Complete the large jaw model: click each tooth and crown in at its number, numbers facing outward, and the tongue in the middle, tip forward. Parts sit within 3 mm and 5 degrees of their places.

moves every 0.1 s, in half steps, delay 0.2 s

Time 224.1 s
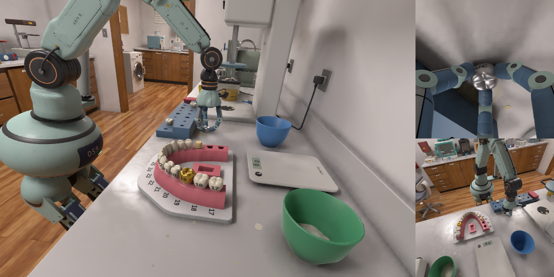C526 R506579435500600500522500402027t500478646i518511646m482512646e438462432

R500498500
R500490500
R500480500
R500468500
R500458497500498500500
R497444481498492501500
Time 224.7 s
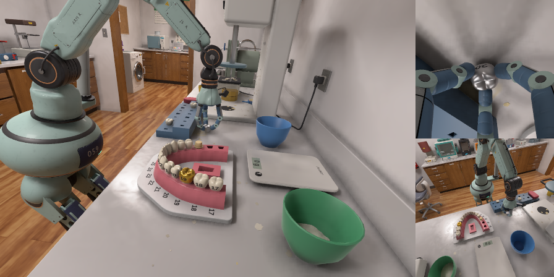C526 R506578435500600500522500402027t500478646i518511646m482512646e437461432

R494434460498484501500
R492434436500474500500
R492436414500466500500
R490444400498460501500
R489450390500456503500
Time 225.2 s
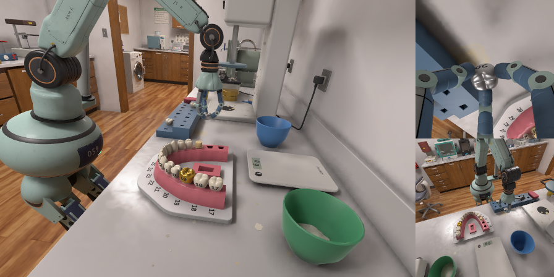C526 R505562427500600500533500406027t500478646i518511646m482512646e429455429

R488462386500454503500t500524487m529480478
R488470386498454501500
R490486394498458501500
R491502407498462501500
R492516427497470500500
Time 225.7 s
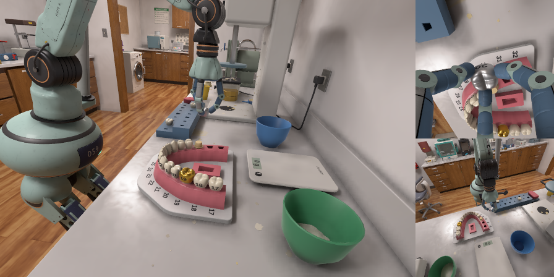C526 R502550401500600501565501424027t500478646i518511646m482511646e425453420

R495524449497480500500
R498516473498488501500
R498506491498496501500
hold
hold
